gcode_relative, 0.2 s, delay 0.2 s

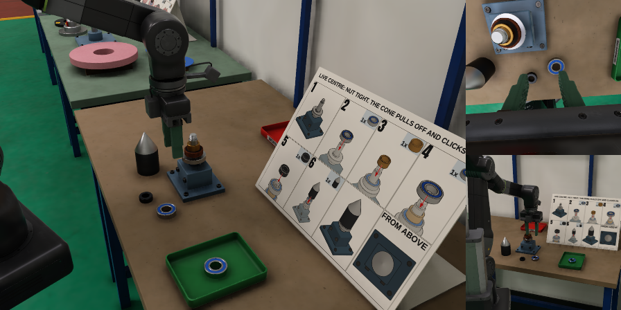R 369 -251 141, 0 -1 -100, -39 -92 0, 41. Base. Camera -135 -875 595, 63 58 -51, 68 -74 0

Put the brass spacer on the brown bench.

G91 G1 X26.7 Y8.4 Z-4.3
